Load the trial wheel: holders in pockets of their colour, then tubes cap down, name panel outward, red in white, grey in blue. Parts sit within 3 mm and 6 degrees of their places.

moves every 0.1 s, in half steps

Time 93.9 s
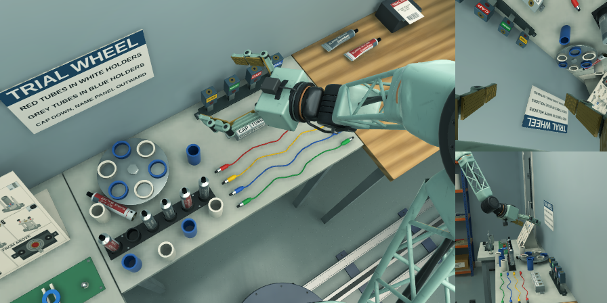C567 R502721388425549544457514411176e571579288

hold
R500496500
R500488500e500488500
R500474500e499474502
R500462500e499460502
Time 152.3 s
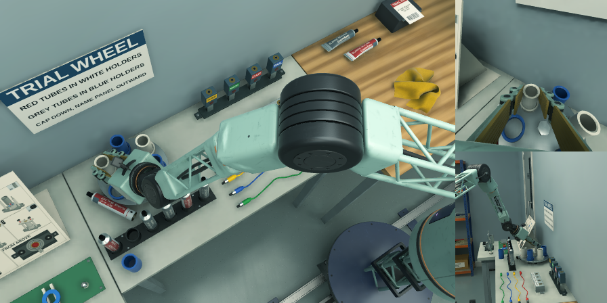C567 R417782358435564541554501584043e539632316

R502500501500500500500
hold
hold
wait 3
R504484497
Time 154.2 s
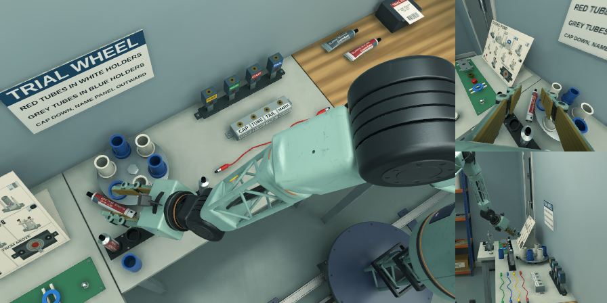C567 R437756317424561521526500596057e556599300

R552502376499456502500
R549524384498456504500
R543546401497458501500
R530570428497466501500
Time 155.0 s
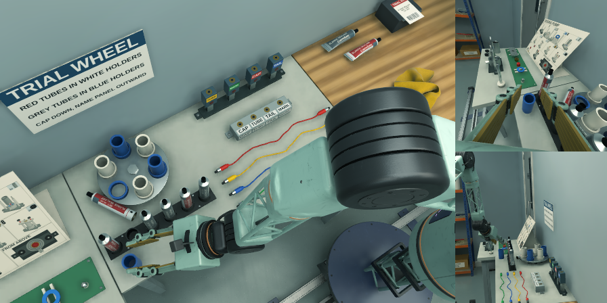C567 R450772287419559491489499599057e550609296

R500508500498498499500
hold
R500500500
R499502502
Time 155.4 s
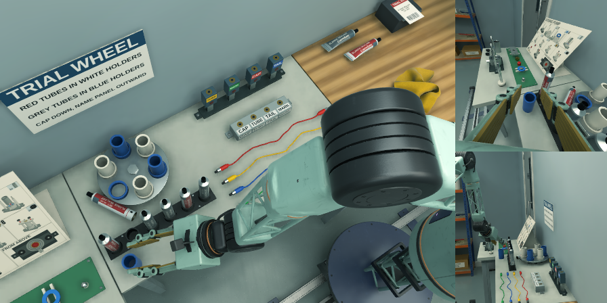C567 R450773287420559490488500599057e549610297

R493520501
R485542499
R477568498
R473576496
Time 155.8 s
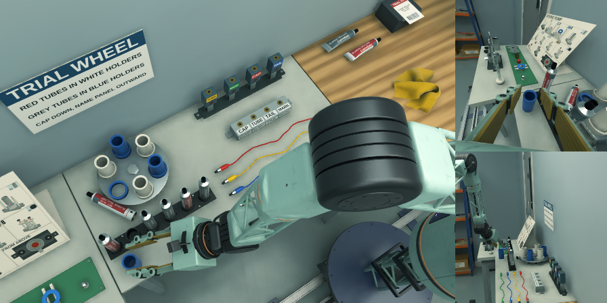C567 R447781287420559490488500599056e545617297

R478566496
R486544498
R494518499
hold
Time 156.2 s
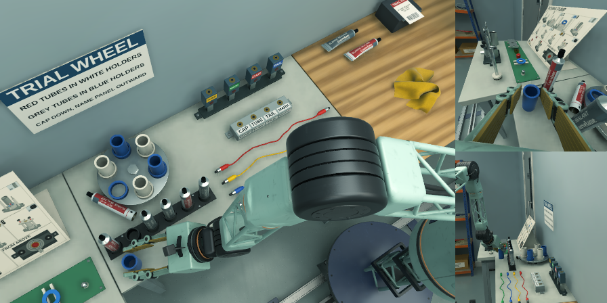C567 R444791287420559490488500599057e541627296

hold
R502498501500500500484
R500500500
hold
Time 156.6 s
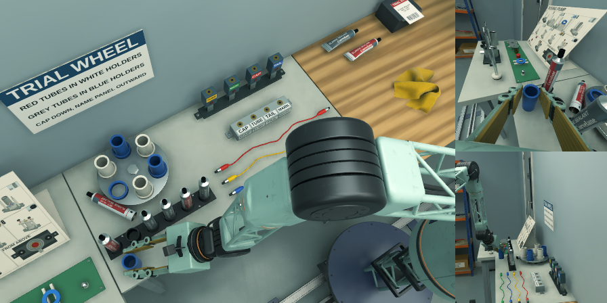C567 R443791287420559490488500599044e541627296

hold
hold
R500500500498500499495
hold
hold
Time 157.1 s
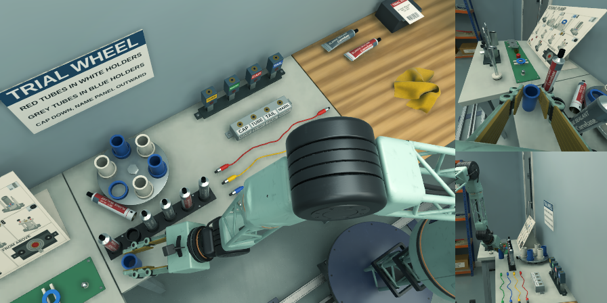C567 R443791287420559490488500599044e541627296

R502484501
R504464502
R511428505
R517402510
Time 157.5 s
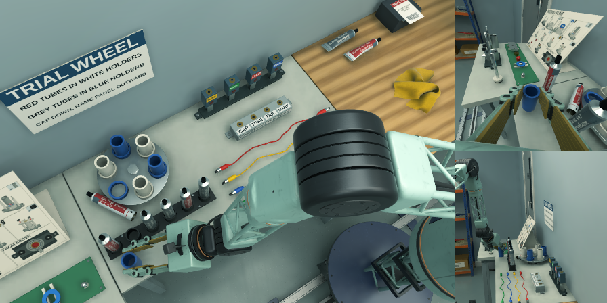C567 R444784287420559490488500599044e544621297

R519380525
R514374540
R501384563500498500500
R489402583
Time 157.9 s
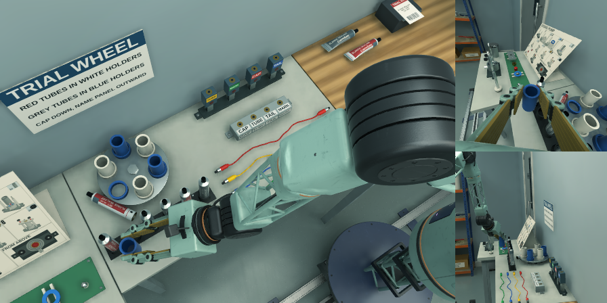C567 R447760295420559490488500599044e556599303

R473434604
R460464618
R450498625
R445526625
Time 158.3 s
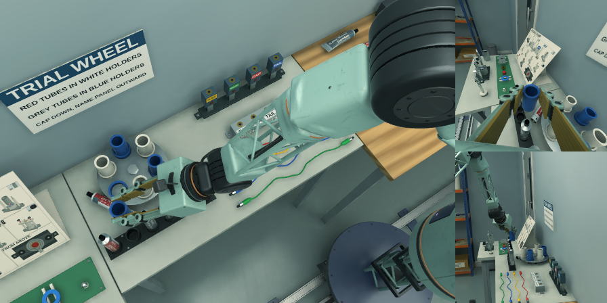C567 R440751318421560489487501599044e560595320

R445552616
R449576604
R459590578
R471590553
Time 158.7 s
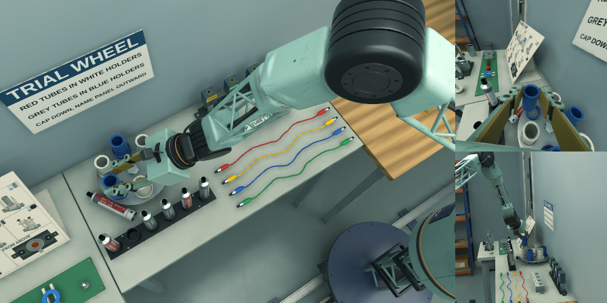C567 R430765339421560488486501599044e552611335

R485572526
R496550509
R501522498
R502508496
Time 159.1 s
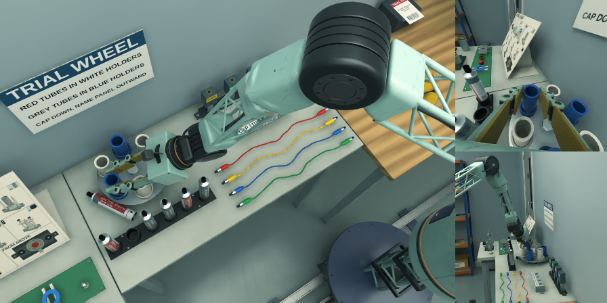C567 R428776342419558489487500599044e548621338

hold
hold
R500508500
R500518500502500501500
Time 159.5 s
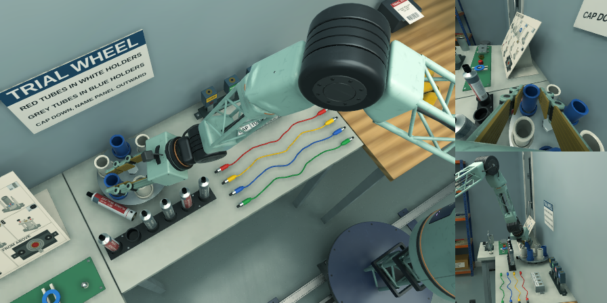C567 R428776342420559490487500599044e548621338

R500524500
R498522499
R501520498
R500518500
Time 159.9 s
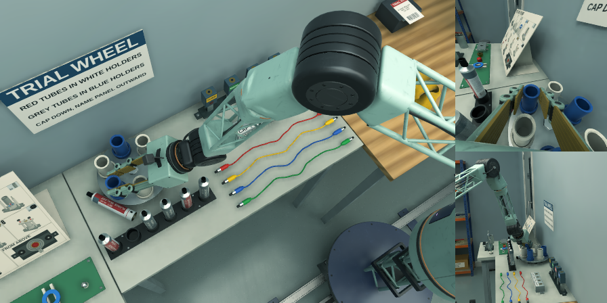C567 R428781342420559490487499599044e546625338

R500510500
hold
hold
R500500500500500500513
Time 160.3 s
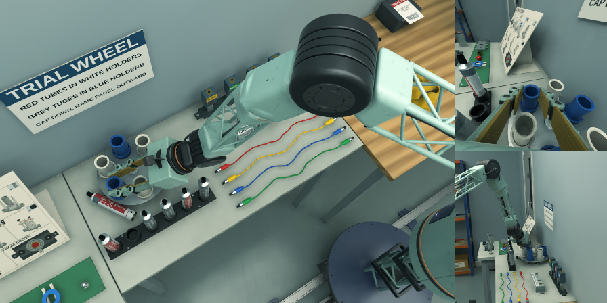C567 R428782342420559490487499599044e545626338

hold
hold
hold
hold
hold
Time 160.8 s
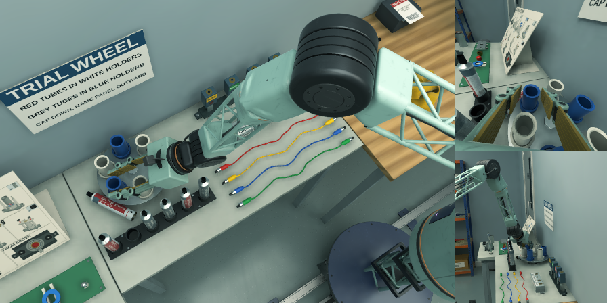C567 R428782342419559490487499599057e545626338

R500482500
R500462500498502499500
R501430498496508500500
R502410496489516499500
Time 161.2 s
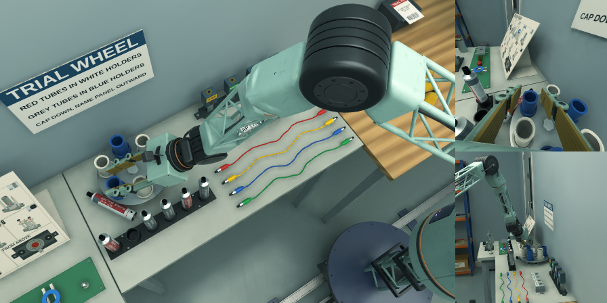C567 R428773342419558492491502600057e548621337

R503392488474532503500
R507388477462548506497
R510408465454558509500
R513430458452562513496
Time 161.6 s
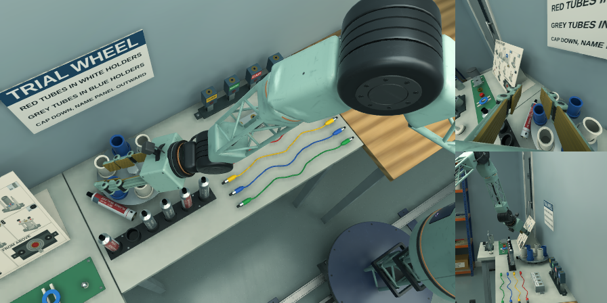C567 R430752337416553504523530593053e555604327

R516454452450564516500
R518470449449566520500
R518482442448568526500
R522494440445570532500
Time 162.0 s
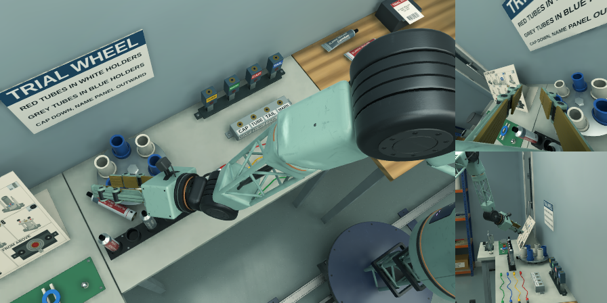C567 R433746327414546523550565557053e556599308

R524504436445570536500
R526514435446570539496
R526524435448570544500
R527530433450570549495
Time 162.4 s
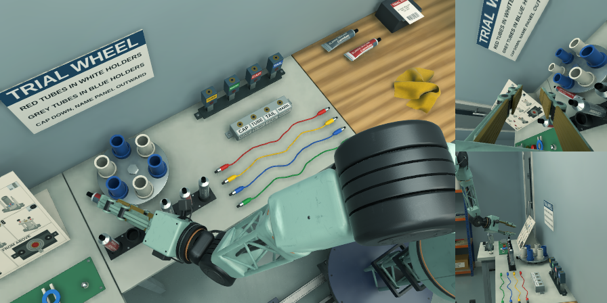C567 R438748314419536546542591502048e552607285

R529538434453568553500
R528542436456566556500
R529548439457564562500
R528554440460562565497
